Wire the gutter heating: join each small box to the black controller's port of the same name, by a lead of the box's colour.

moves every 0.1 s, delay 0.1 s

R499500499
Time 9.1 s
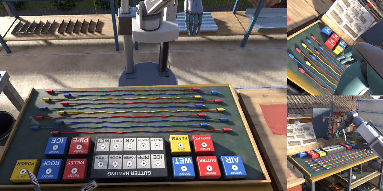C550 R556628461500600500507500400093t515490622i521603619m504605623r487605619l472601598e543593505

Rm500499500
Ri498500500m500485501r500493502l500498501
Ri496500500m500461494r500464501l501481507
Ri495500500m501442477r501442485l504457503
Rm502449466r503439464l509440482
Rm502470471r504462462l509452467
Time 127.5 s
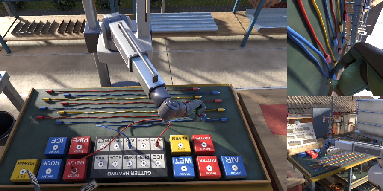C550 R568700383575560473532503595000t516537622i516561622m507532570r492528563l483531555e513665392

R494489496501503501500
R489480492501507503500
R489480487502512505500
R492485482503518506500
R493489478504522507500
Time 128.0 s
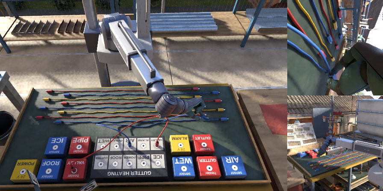C550 R564693378567566464545503589000t515537622i516560622m507532570r492528563l483531556e510656393

R491490477505524508500t500522490i504478492
R490491476506526509500t500525488i504474490
R489491477507526508500t501528486i505471488
R489491479508525507500t503531484i504468486
R488490480508525507500t506534481i505465483
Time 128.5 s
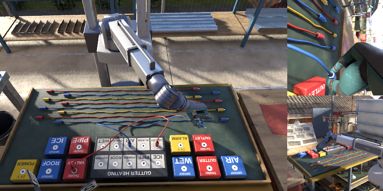C550 R558688365534579449580504560000t511537622i517560622m507532570r492528563l483531556e511647394

R487491480509525506500t508535480i506463482
R487491481510525505500i506464482
R487490483510525504500
R487491484511525503500
R487490484512525503500t509536479
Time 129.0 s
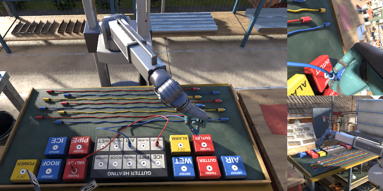C550 R550684356502590457598506518000t510537622i517559622m507532570r492528563l483531556e512638390

R488490485512524502500t509533482i505468485
R488491486512524500500t509535480i505467483
R488491486513524499500t508528486i504474489l501500500
R489490487513524498500t506520492i502482494
R490490487513524496500t506518493i502484495
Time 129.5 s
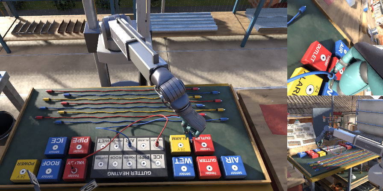C550 R544679349486598483596509474000t511537622i517559622m507532570r492528563l483531556e513631382

R491490486513524495500
R492490486512523495500t504519492
R493489486512523493500
R492489485512523491500
R493489484512522490500
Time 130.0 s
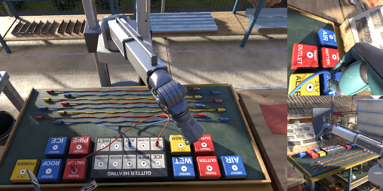C550 R540673342496599512577511437000t513536622i518560622m507532570r492528563l483531556e509626372

R494489483512522489500
R494489482511522487500
R495489481511521486500t504521491i502481494l500500501
R495488479510519485500t503519492i501483495
R494488477510518483500
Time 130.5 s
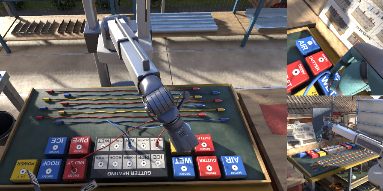C550 R539667333527592529548514413000t513536622i519559622m507532570r492528563l483531556e500624363

R495489476510517481500i500484495l501500501
R495493476509515480500t504520492
R496509482506510484500
R497525489503506490500t504524489i503481493
R498527495t504523490i503482494
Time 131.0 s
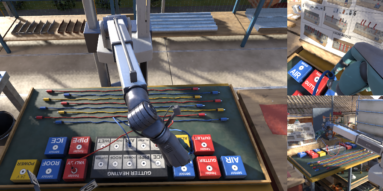C550 R538666322561573531529516406000t514536622i516559622m507532570r492528563l483531556e491634355

R498521498t504524489i504480493
R499511500500500500500t504526487i504476491
Rt503519492i501483494
Rt504517493i497483494
Rt506517493
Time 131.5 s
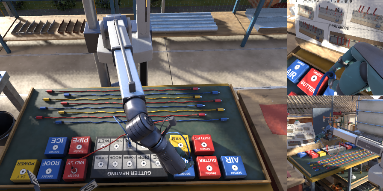C550 R538674321563571531528516405000t512538621i518561622m507532570r492528563l483531556e490639355

hold
hold
hold
B500501500
B500508500
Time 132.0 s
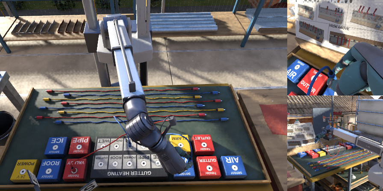C550 R538674321563572531528516405000t515537622i516561622m507532570r492528563l483531556e491639355

Rt501518493 B501522500
B502536500
B502547500
B502554500
B502556500
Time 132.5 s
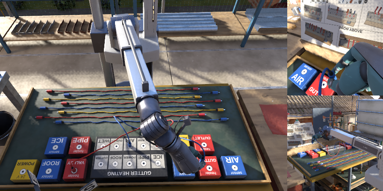C550 R556674321563572531528516405000t513537622i516561622m507532570r492528563l483531556e511639356

B502552500
B502544500
B502533500
B501518500
hold
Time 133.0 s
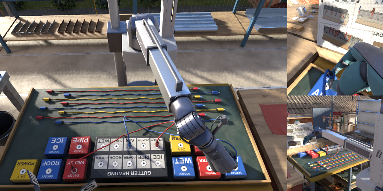C550 R580674322562572531528516405000t513537622i516561622m507532570r492528563l483531556e532639356

hold
hold
hold
R500500500
hold
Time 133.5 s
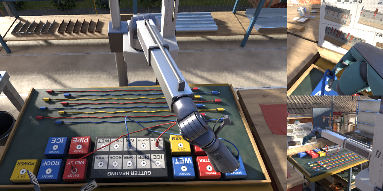C550 R580674322563572531528516405000t513537622i516561622m507532570r492528563l483531556e532639356

R499500500
R506507501501500500500
R512514502502500500500
R513519502503500500500
R512523502503500500500
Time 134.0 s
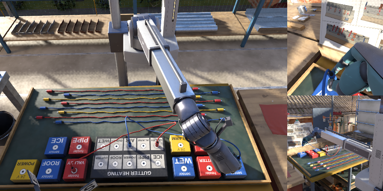C550 R583678323563571532528518406000t513537622i516561622m507532570r492528563l483531556e536643356

R510527502502500500500
R507526501502500500500
R503519501
R500509500
R499505500
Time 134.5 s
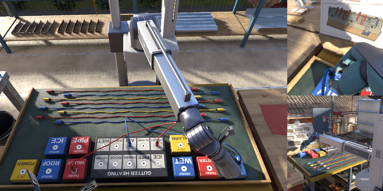C550 R587690324562570535528522407000t513537622i516561622m507532570r492528563l483531556e539653355

R499504500
R499504500
R499504499
hold
Rt501518492i503482494
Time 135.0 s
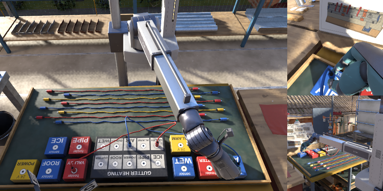C550 R587692323562570535528521407000t513537622i516560622m507532570r492528563l483531556e539655355

Rt502522490i504478492
Rt502525488i504475491
Rt503529485i505472488
Rt502525488i503476491
R500502500t503524489i502478492
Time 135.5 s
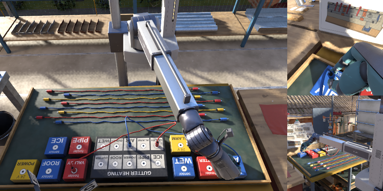C550 R587693324562570535528522407000t512537622i517559622m507532570r492528563l483531556e539655355

R500503500499500501500
R500503500498500503500
R501502499498499506500t503521490i502481493
R502501499496498511500t503520491i501482494
R503500499494496516500t502519492i499483495
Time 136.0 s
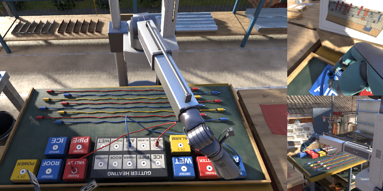C550 R587693324557575534528521406000t513537622i521559622m507532570r492528563l483531556e542653356

R503499500493496520500i498485495
R503499500492496521500t502518493
R502500500492496521500
R502500500493496519500
R500500500496498512500t502518493
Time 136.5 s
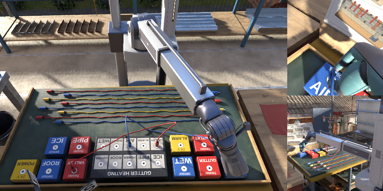C550 R588693324524594525528518406000t513537622i518559622m507532570r492528563l483531556e557644360

Rt503518493i501484495
hold
hold
hold
hold
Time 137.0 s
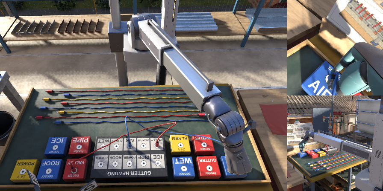C550 R588693324517596523528518406000t513536622i516558622m507532570r492528563l483531556e559644360

R498501498504500499500t505528487i505475490m500501502r499501500l501500502
R498502497506500497500t507539477i507464481
R497504498500500496500t508540476i508463480m500500501
R497507500493500496500t508541476l500500501
R498508502489500497500i507463480m500500499r500500498
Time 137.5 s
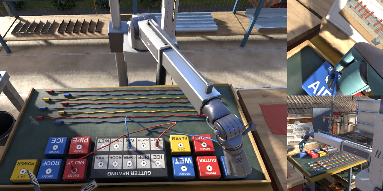C550 R588694323522595525529518406000t513536622i517557621m507533571r492529565l483531557e556646360

R498509502488500497500
R498511501489501497500
R498513500491503497500t507541475i507462479l501500500
R499513500494509499500
R500510501498515500500
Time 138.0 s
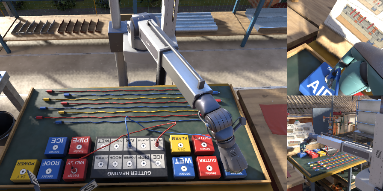C550 R588696324528596505526498403000t513537622i517558621m507533570r492529564l483531557e555651370

R500509500500517500500
R499509500500518500500
R499509500500518500500
R499510500500516501500
R499510500500510501500
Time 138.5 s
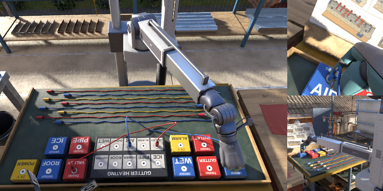C550 R588696324528596496495497400000t509538621i518558622m507533570r492529564l483531557e562652376

hold
hold
R498509499500501500500
hold
R498505499
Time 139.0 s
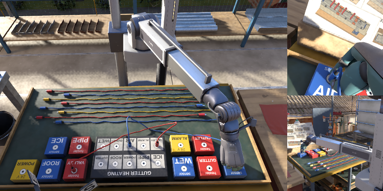C550 R588696324528596494488497401000t508539621i518558622m507533570r492529564l483531557e563652377

R498501499
R498499499
R498498499
hold
R498498500
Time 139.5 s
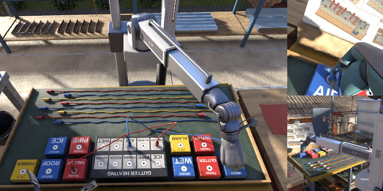C550 R588696324528596494488498401000t507539621i518558622m507533570r492529564l483531557e563651377

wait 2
Rt512535480i505465481m500500501r499500500l500500502
R498499500t510519492i502481493m500501507r499501505l501500506
Rt508498499i499501500m500503510r500501506l500501510
R496498500t508491501i498508501m500503514r500502511l500501511
R490488501t508490501i498509501m500503511
R483477502t505492501i497508501r499501506l500501505
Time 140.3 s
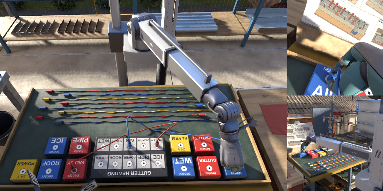C550 R586694324528596494488497401004t515531622i516565622m507536584r492530576l482531568e561649378

R477468504t503494500i499502500
R472460505500499501500t500498500l500501502
R471454507501495502500t498501500
R475452510501491504500t498502500i500499500
R488460514500484507500t499502500
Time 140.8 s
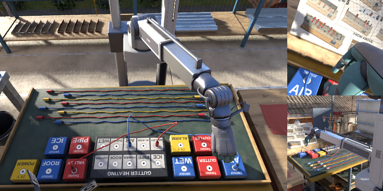C550 R573672328525597496495497400009t516527622i515566623m507537587r491531578l482532570e549630380

R501471516500477509500
R507480516500474510500
R508485516499474511500
R509488517497474510500
R509490518496474510500
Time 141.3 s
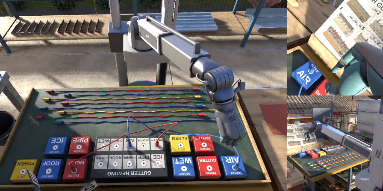C550 R575660337506600500541498409008t516529622i515566623m507537587r491531578l482532570e548618383

R508493518496474509500
R508496518495474508500
R507497518494474508500
R507498519493474508500
R507499518492474507500
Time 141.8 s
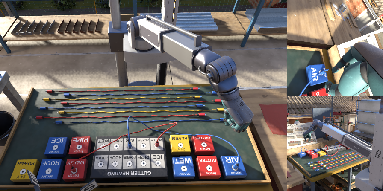C550 R580658348492599488580499440008t516529622i515566623m507537587r491531578l482532570e550615389

R506499519492474506500
R506500519491474504500
R506500519491475503500
R505500518491475503500
R504501518490474502500
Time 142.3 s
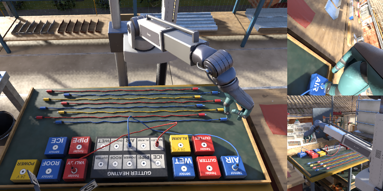C550 R584657358495594467599500485008t516529622i515566623m507537587r491531578l482532570e549617396

R504501519490474501500
R504501518490474500500
R504502518490474499500
R503504518490474498500
R503506517491474497500
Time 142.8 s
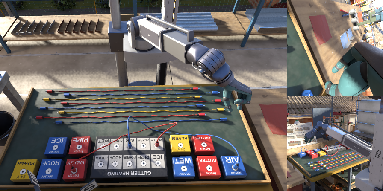C550 R587658368516585451594502535008t516529622i515566623m507537587r491531579l482532570e545620401

R503508516491474496500
R503511516491474495500
R503516516492474494500
R503522515493474493500
R503529514494474493500
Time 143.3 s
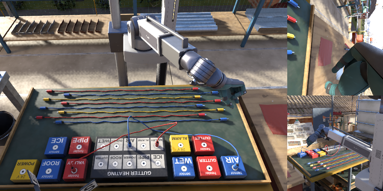C550 R591665377550573454566503575008t516529622i515566623m507537587r491531579l482532570e541631400

R503537514494474492500
R503545513495475492500
R502546510496480494500
R501541506498486496500
R501532504499492497500
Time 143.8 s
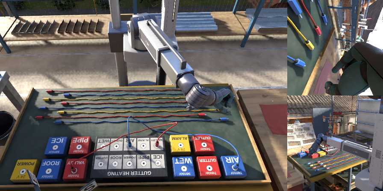C550 R593688385574562473532504595008t516529622i515566623m507537587r491531579l482532570e541654394

R500522502500496499500
R499511500
hold
R499500499500500500500
hold
R499501500500499500500
R498511499500496500500
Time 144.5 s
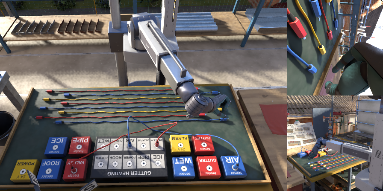C550 R594694386576561476528504596008t516529622i515566623m507537587r491531579l482532570e542660393

R498522498500494500500
R498523498500494500500
R499519499500495500500
R499514499
R499509500
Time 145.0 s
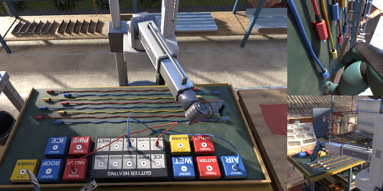C550 R594704385578561483519504598008t516529622i515566623m507537587r491531579l482532570e543669389

R499506500
R499504499
R499503499
R499502500
Rt500505499i500497500m500499499r500500499l501500500
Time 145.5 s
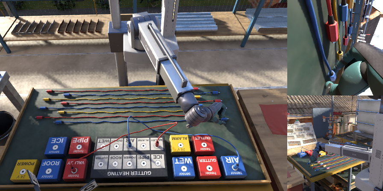C550 R594706386578561483519504598008t515529622i515566623m507537587r491531579l482532570e543670389

R499502499t501512496i501490498m500498496r500499496l501499497
Rt502517494i503484496l502499496
Rt501510497i502487497m500498496r500499496
Rt499498501i500496499m500498496r500499496l502500496
Rt499499501i501494499m500498496r500499496l501499496
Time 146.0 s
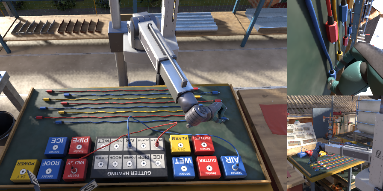C550 R594706386578560483519503598000t516538619i515564622m507534582r491530575l483531566e543671390

Rt501510496i503482495m500499496r500499496
Rt503524489i505469489m500499496r500499496l500500497
Rt504527485i507464485m500499496r500499496l501500497
Ri507464484m500499496r500499496l501500497
Rt503525486i507463483m500499496r500499496l501500497
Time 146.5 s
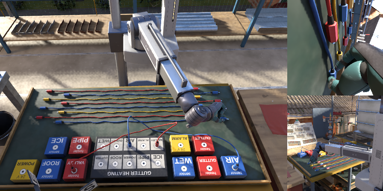C550 R594706386578560483519503598000t516540619i516563622m507532576r492528570l483531560e543671390

Rm500500496r500500496
R498503498
Rm500500497r500500497l500500499
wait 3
R498502498
R498501498
R498500498
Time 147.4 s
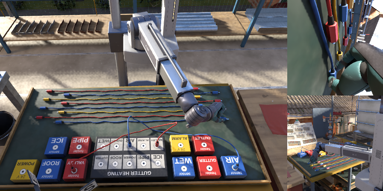C550 R594706386578560483519503598000t516540619i516563622m507532570r492528565l483531557e543671390

R499499498
R499498498
R499496499t503523488i506468486r500501498
R498494499t501516493i504477492m500500499l501500499
R498491500t500509497i502485496r500501497
